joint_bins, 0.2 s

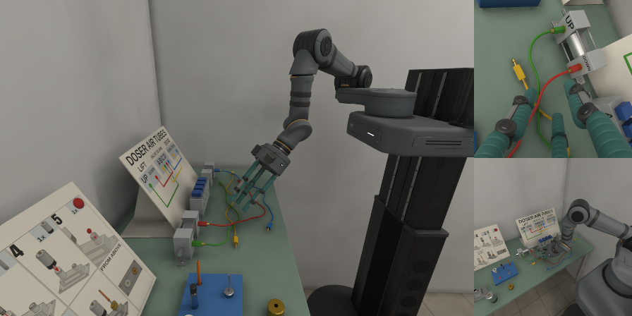R joints 65 -104 64 116 27 -50 105, 543 142 103, 61 30 -74, 67 30 68, 43. Torso joints 964. Base. Camera 540 780 477, 2 -94 -34, -100 -2 1

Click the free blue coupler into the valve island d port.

143 130 127 144 88 111 129 85 128 128 128 128
